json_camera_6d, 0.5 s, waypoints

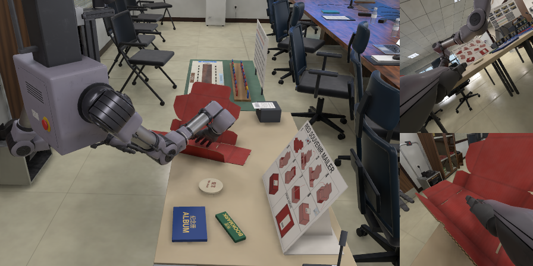R -27 75 1658, -56 81 16, -8 -24 97, 30, tips 55 104 75, 30 143 97, 5 153 102, -20 146 96, -44 122 86. L -299 128 1667, 47 87 18, -83 36 43, 28, tips 55 -104 75, 30 -141 100, 5 -154 101, -20 -145 98, -44 -123 84. Base. Camera 1664, 1 -88 -47
{"right": {"position": [-0.027, 0.075, 1.658], "rotation": [-0.826, -0.529, -0.196, -0.077, -0.239, 0.968], "gripper": 0.030, "thumb": [0.055, 0.104, 0.075], "index": [0.030, 0.143, 0.097], "middle": [0.005, 0.153, 0.102], "ring": [-0.020, 0.146, 0.096], "little": [-0.044, 0.122, 0.086]}, "left": {"position": [-0.299, 0.128, 1.667], "rotation": [-0.304, 0.349, -0.887, -0.831, 0.359, 0.425], "gripper": 0.028, "thumb": [0.055, -0.104, 0.075], "index": [0.030, -0.141, 0.100], "middle": [0.005, -0.154, 0.101], "ring": [-0.020, -0.145, 0.098], "little": [-0.044, -0.123, 0.084]}, "base": [0.000, 0.000, 0.000]}

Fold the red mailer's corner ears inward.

{"right": {"position": [-0.035, 0.094, 1.652], "rotation": [-0.802, -0.576, -0.155, -0.090, -0.139, 0.986], "gripper": 0.029, "thumb": [0.055, 0.104, 0.075], "index": [0.030, 0.143, 0.098], "middle": [0.005, 0.153, 0.102], "ring": [-0.017, 0.118, 0.118], "little": [-0.044, 0.123, 0.084]}, "left": {"position": [-0.309, 0.117, 1.707], "rotation": [-0.334, 0.641, -0.691, -0.810, 0.180, 0.558], "gripper": 0.029, "thumb": [0.055, -0.104, 0.075], "index": [0.030, -0.145, 0.096], "middle": [0.005, -0.154, 0.102], "ring": [-0.020, -0.145, 0.097], "little": [-0.044, -0.123, 0.083]}, "base": [0.000, 0.000, 0.001]}
